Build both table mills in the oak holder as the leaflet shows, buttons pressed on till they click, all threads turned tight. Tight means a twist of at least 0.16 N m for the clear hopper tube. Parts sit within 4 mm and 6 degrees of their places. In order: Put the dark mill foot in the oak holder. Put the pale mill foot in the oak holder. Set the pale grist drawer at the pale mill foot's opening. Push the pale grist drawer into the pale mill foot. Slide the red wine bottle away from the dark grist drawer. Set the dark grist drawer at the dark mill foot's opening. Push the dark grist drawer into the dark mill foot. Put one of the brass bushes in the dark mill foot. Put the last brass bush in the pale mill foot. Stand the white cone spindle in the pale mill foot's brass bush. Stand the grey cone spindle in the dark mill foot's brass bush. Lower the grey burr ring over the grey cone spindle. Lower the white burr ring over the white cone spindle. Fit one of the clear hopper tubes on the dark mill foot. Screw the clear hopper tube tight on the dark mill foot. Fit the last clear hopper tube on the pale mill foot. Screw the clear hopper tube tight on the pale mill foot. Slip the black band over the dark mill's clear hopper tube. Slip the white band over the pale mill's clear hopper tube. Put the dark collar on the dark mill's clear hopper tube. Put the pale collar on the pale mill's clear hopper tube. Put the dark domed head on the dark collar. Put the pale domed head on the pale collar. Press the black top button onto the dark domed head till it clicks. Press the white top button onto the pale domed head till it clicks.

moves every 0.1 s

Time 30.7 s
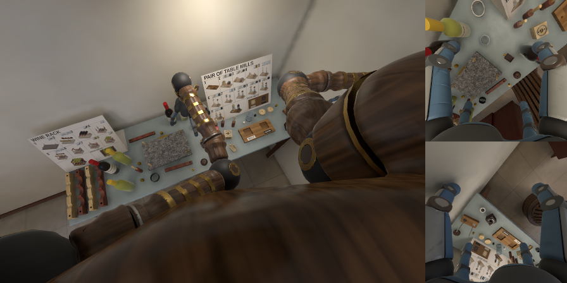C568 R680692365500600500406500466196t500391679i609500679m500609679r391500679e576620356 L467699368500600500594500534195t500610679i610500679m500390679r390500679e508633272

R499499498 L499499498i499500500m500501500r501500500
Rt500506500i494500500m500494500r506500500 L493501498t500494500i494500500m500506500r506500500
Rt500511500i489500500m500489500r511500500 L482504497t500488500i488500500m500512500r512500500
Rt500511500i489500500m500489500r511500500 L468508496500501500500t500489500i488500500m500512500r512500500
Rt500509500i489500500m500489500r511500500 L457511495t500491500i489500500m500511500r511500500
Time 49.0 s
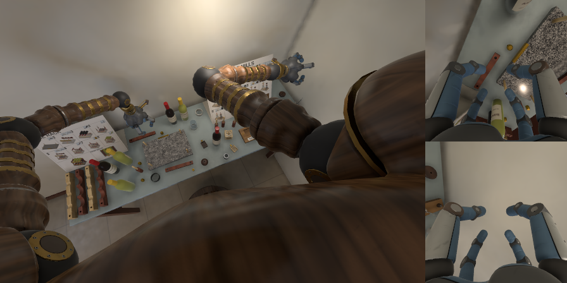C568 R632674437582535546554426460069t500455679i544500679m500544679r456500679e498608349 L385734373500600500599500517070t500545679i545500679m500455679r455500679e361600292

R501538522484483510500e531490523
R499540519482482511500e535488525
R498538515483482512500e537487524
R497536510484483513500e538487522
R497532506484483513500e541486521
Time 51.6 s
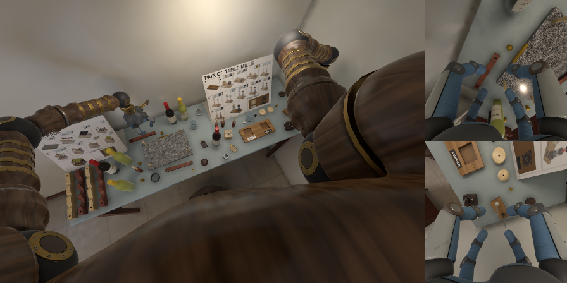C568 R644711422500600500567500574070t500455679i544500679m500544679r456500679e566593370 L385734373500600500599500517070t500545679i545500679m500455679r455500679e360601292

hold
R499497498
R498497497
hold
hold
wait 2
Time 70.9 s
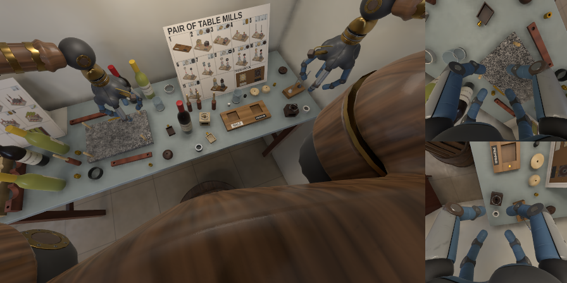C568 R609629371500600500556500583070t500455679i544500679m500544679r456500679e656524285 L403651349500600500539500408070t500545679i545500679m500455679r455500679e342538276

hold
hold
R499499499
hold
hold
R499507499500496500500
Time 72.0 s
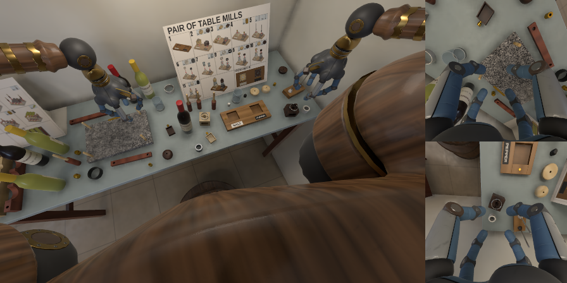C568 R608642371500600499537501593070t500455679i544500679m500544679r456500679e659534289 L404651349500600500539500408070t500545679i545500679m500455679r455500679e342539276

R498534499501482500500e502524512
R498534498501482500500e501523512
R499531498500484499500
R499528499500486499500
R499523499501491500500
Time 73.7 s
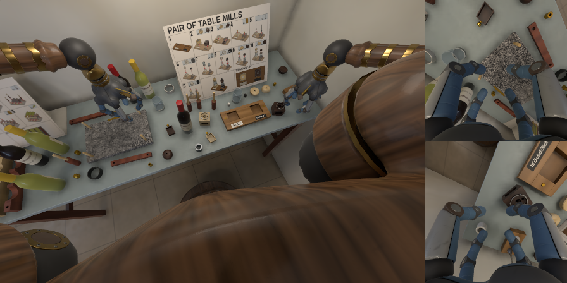C568 R608668372500600500498500600070t500455679i544500679m500544679r456500679e660550294 L404651349500600500539500408070t500545679i545500679m500455679r455500679e342538276

hold
hold
R491497500501502500500
R482495501501503500500
R473494502500504499500e493498522
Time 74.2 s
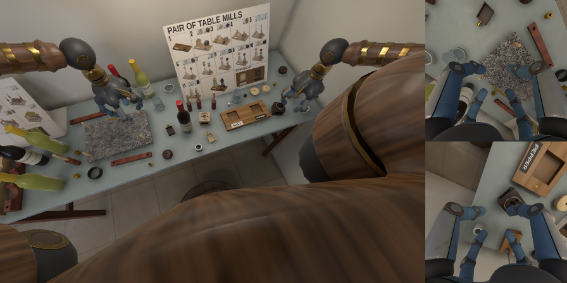C567 R604667372500600500500500600070t500455679i544500679m500544679r456500679e659550296 L404651349500600500539500408070t500545679i545500679m500455679r455500679e342538276

R468494503500504499500e492499525
R470494504500504500500e492501523
R476496502500503500500
R487502500500502500500
R495508499
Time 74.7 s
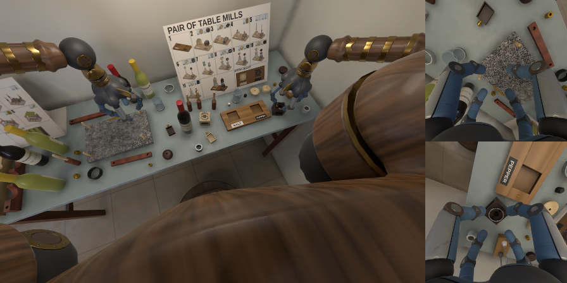C568 R591666374501600500507500600070t500455679i544500679m500544679r456500679e656550306 L404651349500600500539500408070t500545679i545500679m500455679r455500679e342538276

R499506499
hold
hold
hold
hold
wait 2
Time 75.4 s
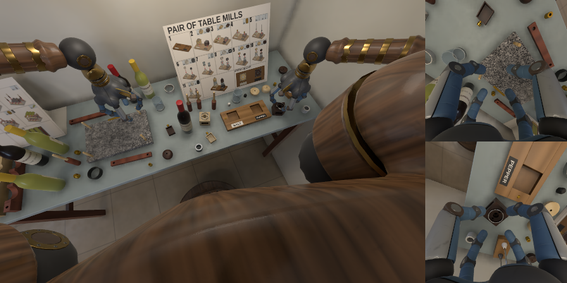C568 R591667374500600500507500600070t500455679i544500679m500544679r456500679e656551306 L404651349500600500539500408070t500545679i545500679m500455679r455500679e342538276

R500507498
R500516498
R500522498500499501500
R499523499e499516505
R499519498e497512507 Le500503501
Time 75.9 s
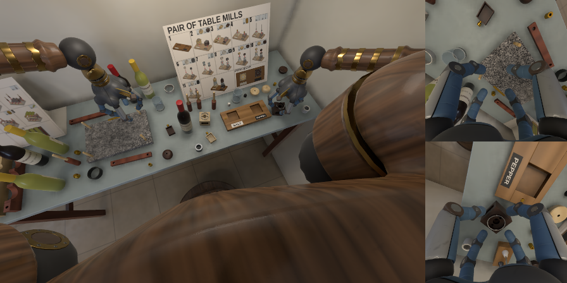C568 R591676374499600500506500600070t500455679i544500679m500544679r456500679e656558307 L404650349500600500539500408070t500545679i545500679m500455679r455500679e342538276

R499512499
R499505499
L499500498
hold
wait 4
Rt500505500i495500500m500495500r505500500
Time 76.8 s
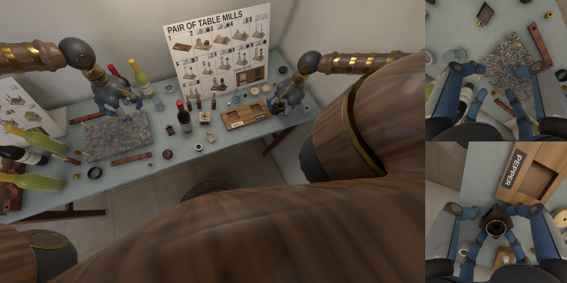C568 R591680374500600500506500600070t500455679i544500679m500544679r456500679e656560308 L404651349500600500539500408070t500545679i545500679m500455679r455500679e342539276

hold
Rt500505500
Rt500505500i495500500m500495500r505500500
Rt500505500i495500500m500495500r505500500
Rt500505500i495500500m500495500r505500500
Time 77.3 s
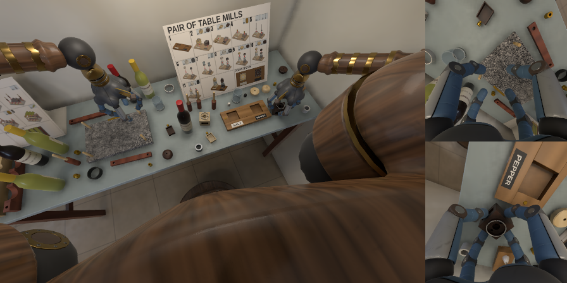C568 R591680374500600500506500600055t500463679i538500679m500537679r463500679e656560308 L404651349500600500539500408070t500545679i545500679m500455679r455500679e342538276

Rt500499500i499500500m500495500r505500500
Rt500503499i496500499m500496499r503500499
Rt500508497i489500496m500490496r510500496
Rt500513494i482500492m500484492r516500492
Rt500513494i481500492m500483492r517500492
Ri482500492
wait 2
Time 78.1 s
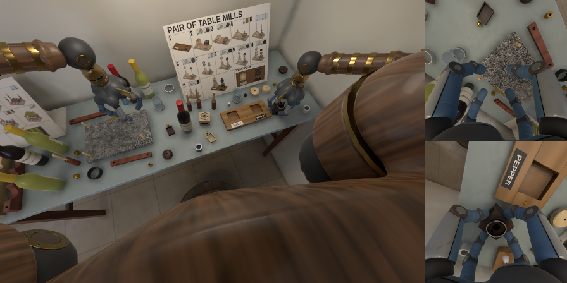C568 R591680374500600500506500600051t500465678i536500679m500535678r466500678e656560308 L404651349500600500539500408070t500545679i545500679m500455679r455500679e342538276

R498490499500499500500
R496482499500497500500
R491481498500495500500
R484484499500494500500
R472488500500490499500
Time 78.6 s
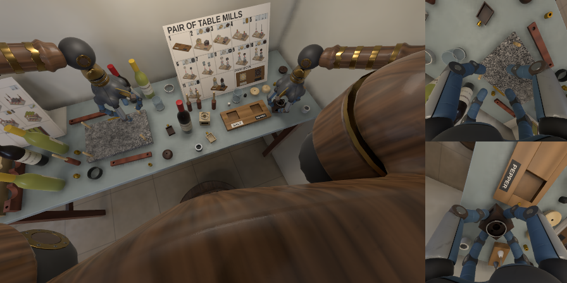C568 R587673374499600500499500600051t500465678i536500679m500535678r466500678e655556309 L403651349500600500539500408070t500545679i545500679m500455679r455500679e342538276

R462491500500487499500e486496530
R455492501500485500500e482498535
R454492500500484500500e480501535
R461493499500486500500e482501530
R473494499500489500500e486500522
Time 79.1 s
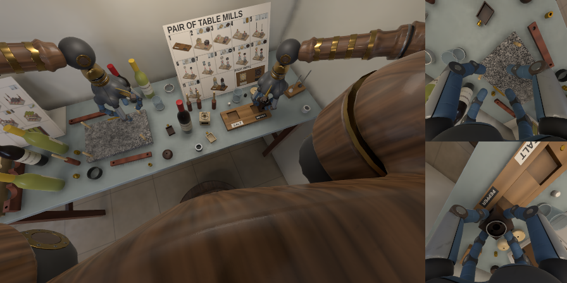C568 R565669374501600500472500596051t500465678i536500679m500535678r466500678e646555325 L404651349500600500539500408070t500545679i545500679m500455679r455500679e342538275

R485500499500494501500e490503514
R493505498500497501500
R497503498
hold
hold
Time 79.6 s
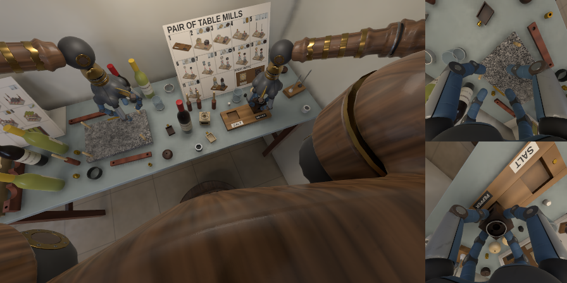C568 R561670374500600500466500594051t500465678i536500679m500535678r465500678e644555329 L404650349500600500539500408070t500545679i545500679m500455679r455500679e342538275

R500499499
hold
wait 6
R499501500499499497500
R498504500498499495500
R497505501498500495500
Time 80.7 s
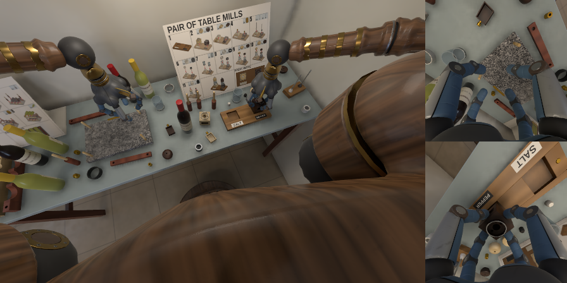C568 R561671375503600498466503594051t500465678i536500679m500535678r466500678e642555332 L404650349500600500539500408070t500545679i545500679m500455679r455500679e342538276

R498504501498500495500
R499505499
R499506498
R499504499500500499500
R497500500t500511495i482499492m501483492
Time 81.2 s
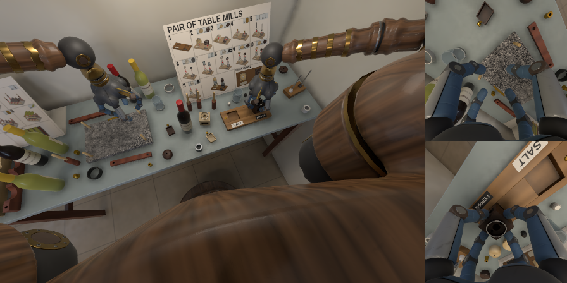C568 R560674375508600496466506594051t500465678i536500679m500535678r466500678e638557336 L404650349500600500539500408070t500545679i545500679m500455679r455500679e342538275

R498500500501500502500
R500502499502500504500
R502504498503500505500
R502504497503500505500
R501502498
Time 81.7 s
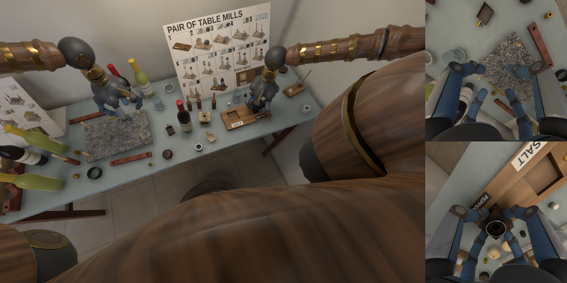C568 R560676375503600499466502594051t500464678i535500679m500534678r466500678e642560332 L404650349500600500539500408070t500545679i545500679m500455679r455500679e342538275

hold
hold
hold
hold
hold
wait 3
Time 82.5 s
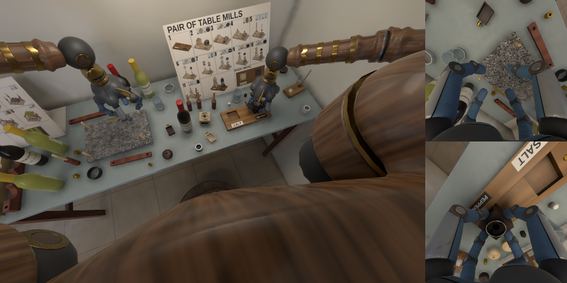C568 R560676375501600500466501594051t500464678i535499679m500534678r466500678e642560331 L404650349500600500539500408070t500545679i545500679m500455679r455500679e342538275

R501502498500500502500
R502505498499500503500
R501504498m500484493
hold
hold
hold
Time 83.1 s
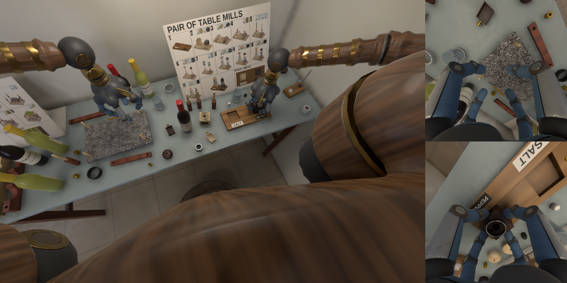C568 R561678375499600499466501594051t500464678i535499679m500534678r466500678e644562330 L404650349500600500539500408070t500545679i545500679m500455679r455500679e342538275

R500499499
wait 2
R500500499t500506498i491500496m500492497r508500497
Rt500499500i499500500m500499500r501500500
Ri501500500m500501500r499500500
R499498499t500499500i501500500m500501500r498500500
R499491499t500498500i502500500m500502500r498500500
R500482499t500497500i502500500m500502500r498500500e499487501
R500476498500499500500t500493500i507500500m500507500r493500500e501482499
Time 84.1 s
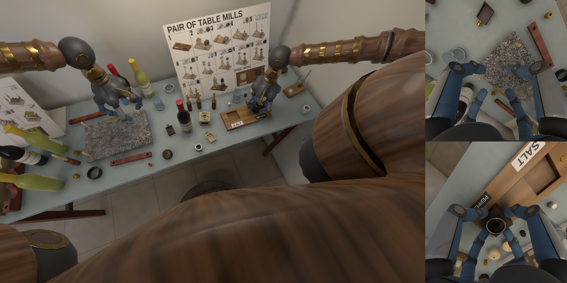C568 R561676375499600499466501594056t500461679i538499679m500537679r463500679e644559329 L404650349500600500539500408070t500545679i545500679m500455679r455500679e342538275

R498476497500498500500m500507500e500483500
R496484497500495500500r494500500
R492491497500491500500t500499500
R482494494501486500500
R473493490501483500500i500501500
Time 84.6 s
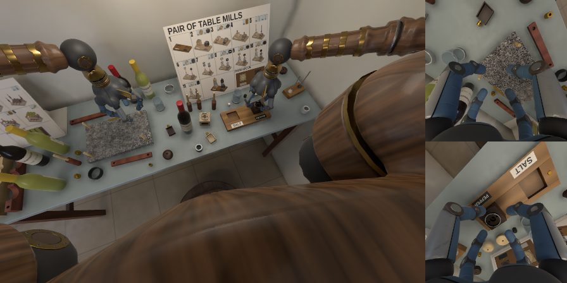C568 R557668374499600499453500588070t500455679i545499679m500544679r455500679e643555331 L404652349500600500539500408070t500545679i545500679m500455679r455500679e342539276

R465492486500482500500e481497524
R459492484500482500500e474496530
R455492484501482500500
R453492484501481500500
R453493483500481500500
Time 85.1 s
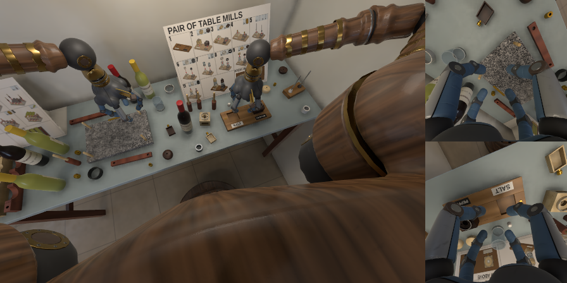C568 R535664366499600500425499566070t500455679i545500679m500544679r455500679e630553346 L404651349500600500539500408070t500545679i545500679m500455679r455500679e342539276

R452493483500481500500e459503534
R452493484501482500500e456501533
R452494485501482500500e455502531
R454496486500482500500e454504528
R456498488500481500500e454504525
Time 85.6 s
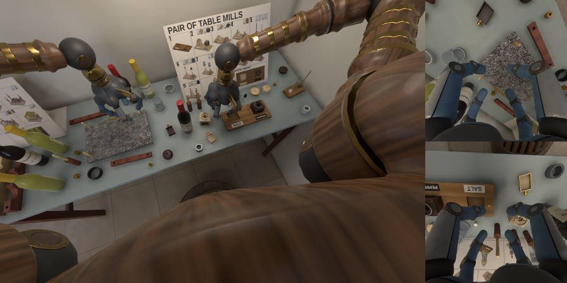C568 R509661358500600501407500536070t500455679i545500679m500544679r455500679e606554363 L404651349500600500539500408070t500545679i545500679m500455679r455500679e342538276

R459501494500481500500e458507521
R463504498500482501500e462509516
R472508501499484501500e470508512 Le501500502
R481509503500486500500
R491511503500491501500
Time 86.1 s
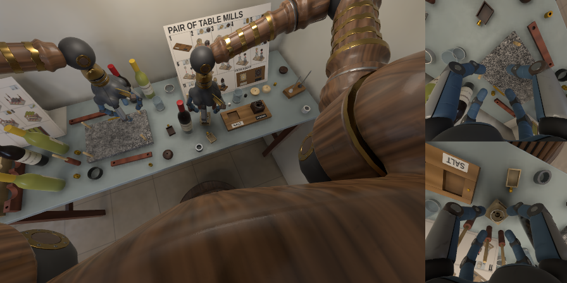C568 R491664357500600500400500504070t500455679i545500679m500544679r455500679e588557371 L404651349500600500539500408070t500545679i545500679m500455679r455500679e343538275

R497513501500496501500
R500508499
hold
hold
hold
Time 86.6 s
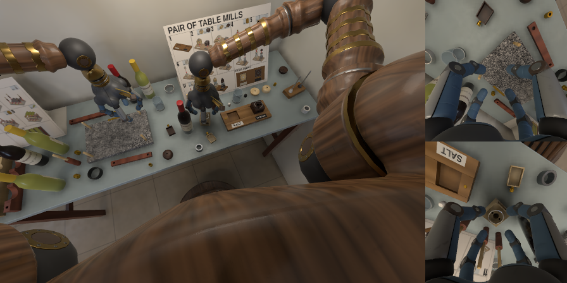C568 R490668358500600500400500500070t500455679i545500679m500544679r455500679e586560371 L404651349500600500539500408070t500545679i545500679m500455679r455500679e343538276

R501499500500499500500
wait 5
R501500499
hold
hold
hold
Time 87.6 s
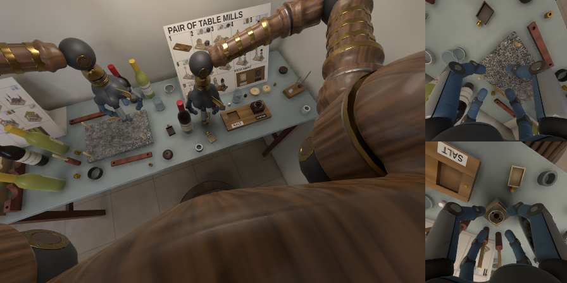C568 R490668358500600500400500500070t500455679i545500679m500544679r455500679e587559371 L404651349500600500539500408070t500545679i545500679m500455679r455500679e343538276

R500507499
R500515499501501500500
R500521499
R501523498e495515501
R501519499e495511501
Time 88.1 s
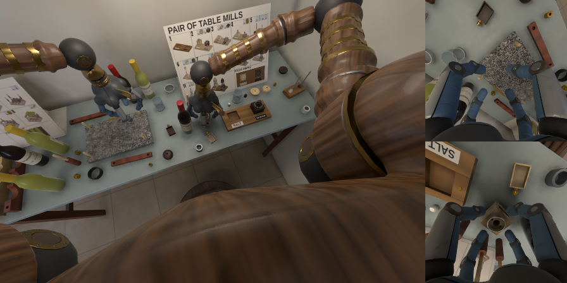C568 R490678358500600500400500500070t500455679i545500679m500544679r455500679e585566372 L404651349500600500539500408070t500545679i545500679m500455679r455500679e343538276

R500513499
R500506499
R501501499
hold
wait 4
Rt500505500i495500500m500496500r505500500
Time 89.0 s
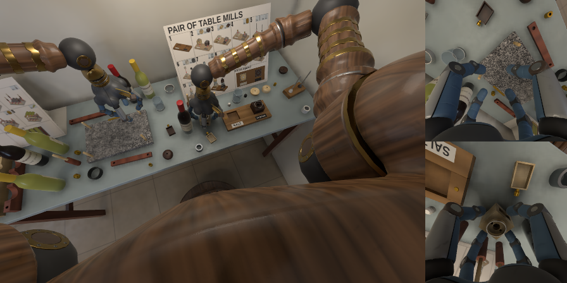C568 R490680358500600500400500500070t500455679i545500679m500544679r455500679e585567372 L404651349500600500539500408070t500545679i545500679m500455679r455500679e343538276

hold
Rt500505500i495500500m500496500
Rt500505500i495500500m500496500r505500500
Rt500505500i495500500m500496500r505500500
Rt500505500i495500500m500496500
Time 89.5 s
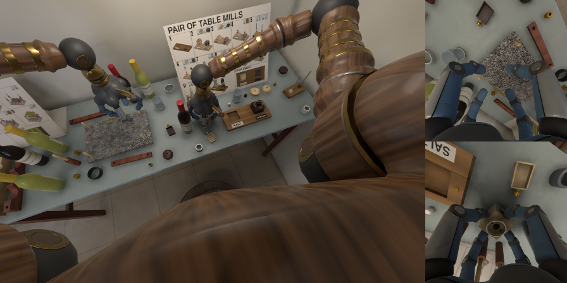C568 R490680358500600500400500500056t500463679i538500679m500539679r462500679e585567372 L404651349500600500539500408070t500545679i545500679m500455679r455500679e343538276

Rt500505500i498500500m500496500r505500500
Rt500501500m499500500r501500500
Rt500505497i492500496m500493497r507500497
Rt500510495i485500493m500486494r513500494
Rt500513494i480499491m500482492r518500492
Ri482499493
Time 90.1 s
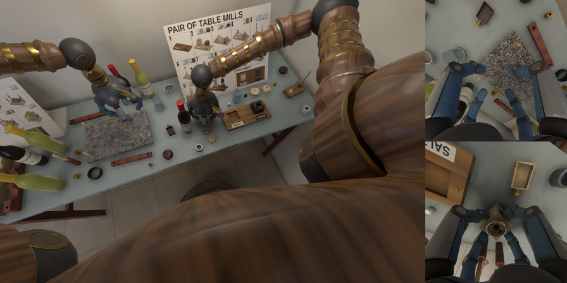C568 R490680358500600500400500500051t500466678i535500678m500536678r465500678e585567372 L404651349500600500539500408070t500545679i545500679m500455679r455500679e343538275

hold
hold
R503492498500498500500
R508486496500496500500
R520484492500494500500
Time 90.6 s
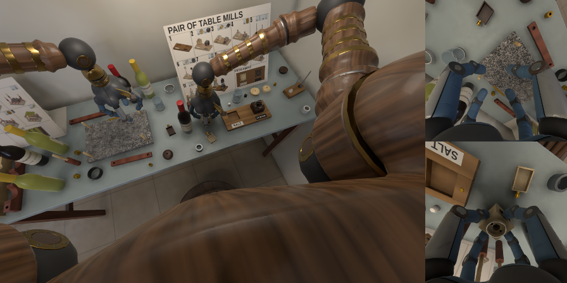C568 R493676357500600501400500496051t500466678i535500679m500536678r465500678e587565371 L404651349500600500539500408070t500545679i545500679m500455679r455500679e343538275

R532484488500492500500
R541485491501491500500e536479486
R545487496500491500500e537475483
R547490506499490499500
R547493516499490499500
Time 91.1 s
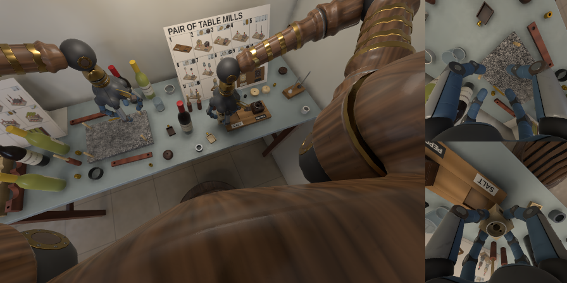C568 R516671357500600501402500478051t500466678i535500679m500536678r465500678e606554363 L404652349500600500539500408070t500545679i545500679m500455679r455500679e342538276

R543496518499490500500
R536496517499491500500e524483481
R522501511500494499500
R509505505500496499500
R502503501
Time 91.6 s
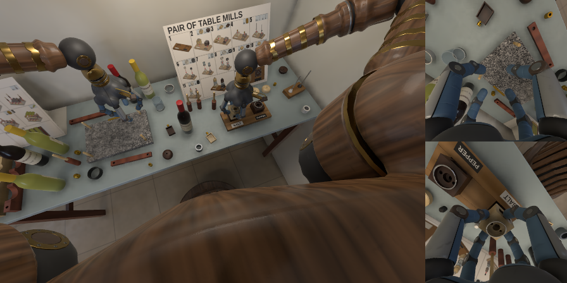C568 R529670363500600500406500466051t500466678i535500679m500536678r465500678e618547354 L404651349500600500539500408070t500545679i545500679m500455679r455500679e342538276

hold
hold
hold
hold
hold
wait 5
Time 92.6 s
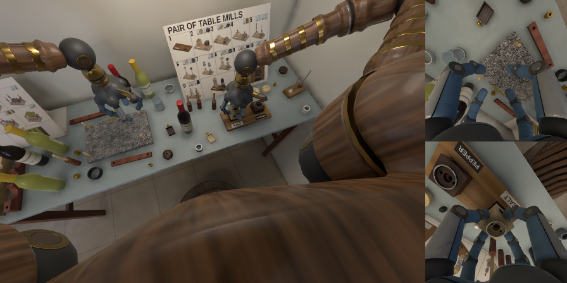C568 R529670363500600500406500466051t500466678i535500679m500536678r465500678e618547354 L404651349500600500539500408070t500545679i545500679m500455679r455500679e342538276

R499502499499500498500m501484493
R498504499498500495500
R497505500498500494500
R497505500498500495500
R498506499
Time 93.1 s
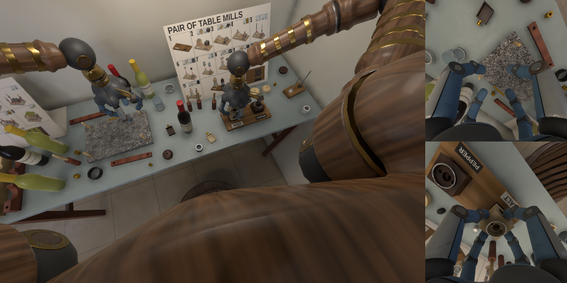C568 R528673363508600496406506466051t500466678i535500679m500536678r465500678e612548359 L404651349500600500539500408070t500545679i545500679m500455679r455500679e343538276

R500506499
R499503499
R497501500
R498501500501500501500
R500502499502500503500
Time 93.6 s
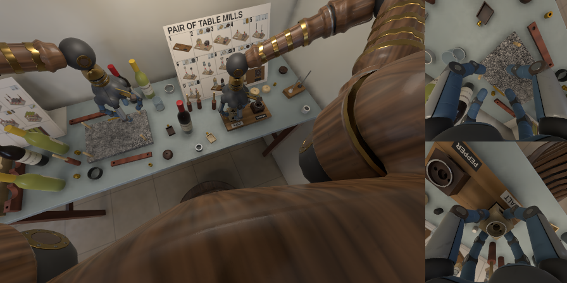C568 R527675364507600497406506466051t500466678i535500679m500536678r465500678e611550360 L404651349500600500539500408070t500545679i545500679m500455679r455500679e342538276

R502504498503500505500
R503505497503500505500
hold
R501500499
R500499499500500501500
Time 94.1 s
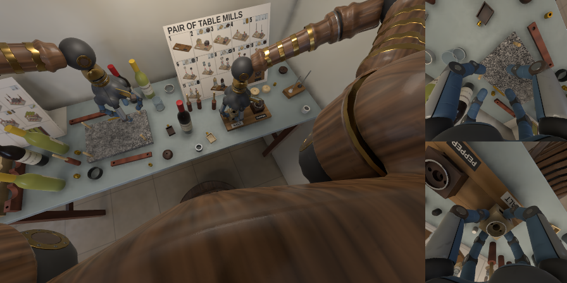C568 R528677363502600500406501466051t500466678i535500679m501536678r465500678e616552357 L404651349500600500539500408070t500545679i545500679m500455679r455500679e342538276

hold
hold
hold
hold
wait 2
R501503499
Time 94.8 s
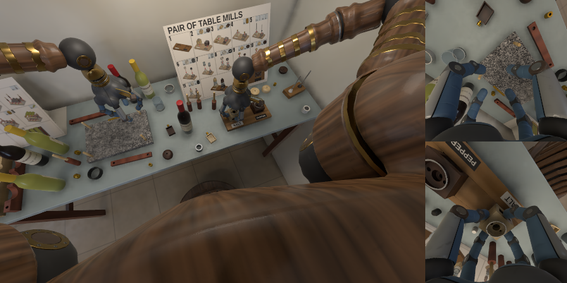C568 R528677363501600500406501466051t500466678i535500679m501536678r465500678e616552356 L404651349500600500539500408070t500545679i545500679m500455679r455500679e342538276

R502505498501499501500
R502504498
R501500498501500500500
hold
Ri482501492m500484494r517500492
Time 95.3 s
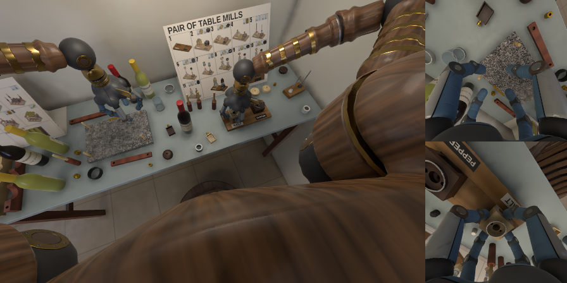C568 R529679363500600501406501466051t500466678i535500679m501536678r465500678e617554356 L404651349500600500539500408070t500545679i545500679m500455679r455500679e342538276

hold
hold
hold
R500500499t500506498i491500497m500492497r509500497 L504490497501502501500
R500501500t500499500i500499500m500499500r501500500 L510480495503505502500
R500500499i501500500m500501500r499500500 L520474492503506503500
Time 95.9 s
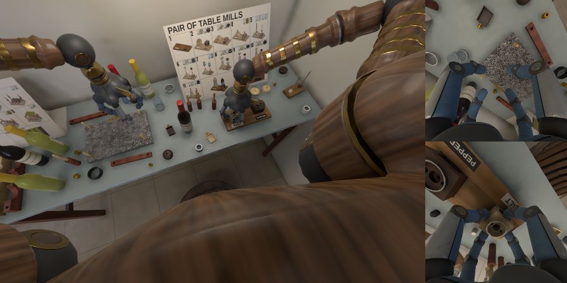C568 R529679363500600501406501466053t500465679i537500679m501537678r465500678e617554356 L407645348498600503534504406070t500545679i545500679m500455679r455500679e343535275

R500498499t500498500i501500500m500502500r498500500 L531472489503507503500e511480509
R500491499t500498500i502500500m500502500r498500500e498492501 L538472487503507503500e513481512
R501483499t500498500i502500500m500503500r498500500e499485499 L542473485503507503500e509497514
R501475500500501500500t500493500i507500499m500507500r493500500e501481497 L543475484503506502500e510502517
R502472502500502500500t500493500e504479494 L544477485502506502500e516496523
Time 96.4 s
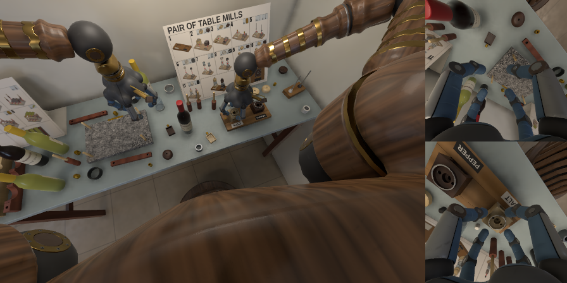C568 R529672363500600501406501466061t500461679i540500679m500541678r461500679e618548355 L426632342493599509523511403070t500545679i545500679m500455679r455500679e348528281

R509474508500504500500i505500500m500504500 L545479485502506503500e516506528
R518478516500505500500 L547481486502506503500e521507532
R527479525499506500500r499500500 L548484487502506503500
R533479532499507500500 L549486489502506503500
R537480535500506500500e518485480 L551491490502506503500
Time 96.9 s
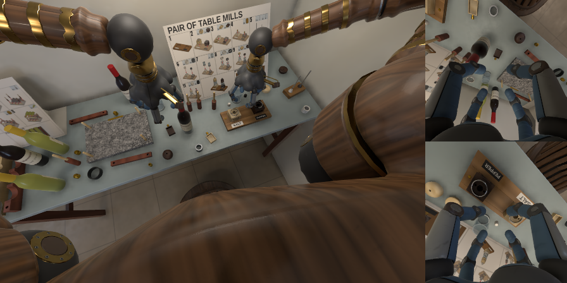C568 R542658376500600500403500477070t500456679i545500679m500545678r456500679e626537346 L454622335488598515510516402070t500545679i545500679m500455679r455500679e363526298

R536481535500506500500e515487481 L551497492503506503500e542514544
R536481535500506500500e513491484 L548505495503505504500e544523543
R535482535500506500500e511494486 L544514497502505503500e548517538
R536482535501506500500e509496489 L540522499502505503500e549513533
R537482534501505500500e507498491 L536530501502505503500e547518529
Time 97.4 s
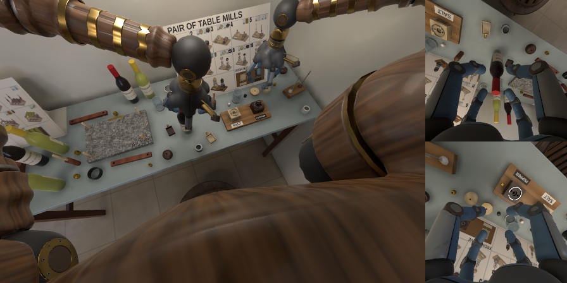C568 R562649396499600500401500488070t500456679i545500679m500545678r456500679e633532336 L479629334483596521499521402070t500545679i545500679m500455679r455500679e388533320

R537482534500505500500e505500494 L531537503502505503500e542524525
R536482535500505499500e503501497 L526542505502505503500e538528521
R535482535501506499500e501503500 L520545506502505503500e534529517
R535482535501506499500e500504502 L516546505502504503500e529530514
R536482534500505499500e498504504 L510544503501503502500e522529510
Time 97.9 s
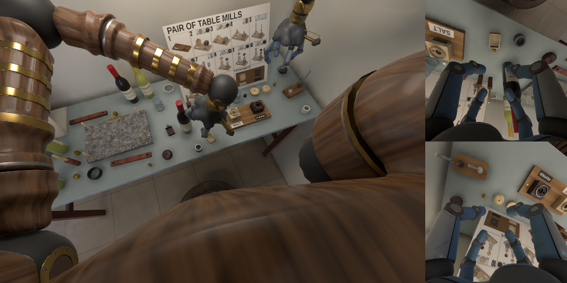C568 R580640414500600500400500497070t500456679i545500679m500545678r456500679e635531333 L491651337478594525490523403070t500545679i545500679m500455679r455500679e410547331

R536482534500505500500e496505507 L505542501501503501500e514528506
R533483532501505500500e495507508 L501541500e508528505
R530484529501505499500e494508510 L499539499e505527502
R523488522e493506510 L498531499e503522501
R514492514501502499500 L499520498e502514501
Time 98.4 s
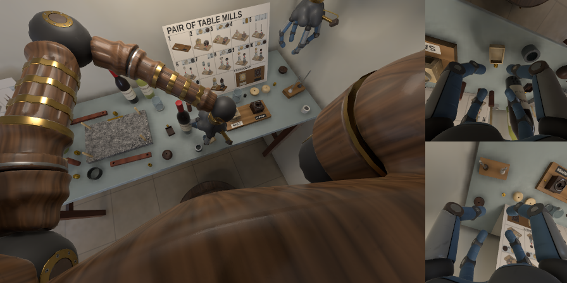C568 R598632432499600499400499506070t500455679i545500679m500545678r456500679e633533336 L492673338477594526487523404070t500545679i545500679m500455679r455500679e415560333

R507495505 L499509498
R502497500 L499502498
hold
hold
hold
hold
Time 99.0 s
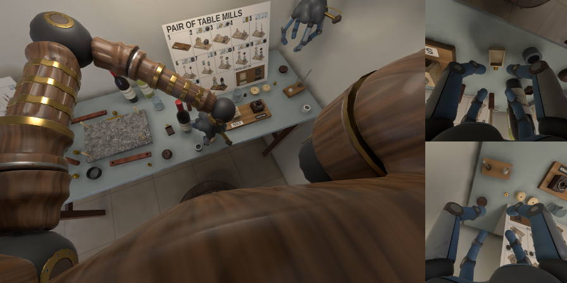C568 R600630433500600500400500506070t500455679i545500679m500545678r456500679e633533336 L492673338478594526487523404070t500545679i545500679m500455679r455500679e416561333

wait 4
R498498498
hold
R499498498
hold
hold
